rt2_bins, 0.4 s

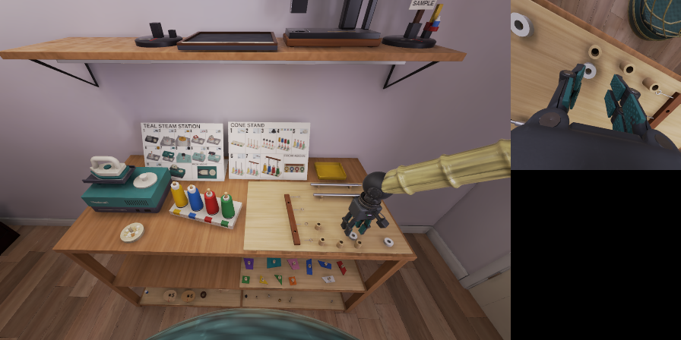R 582 -346 74, -1 1 -100, -19 98 1, 46. Base. Camera 134 4 742, 75 5 -66, 6 -100 0

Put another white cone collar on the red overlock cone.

0 126 115 124 128 128 128 150 128 128 128
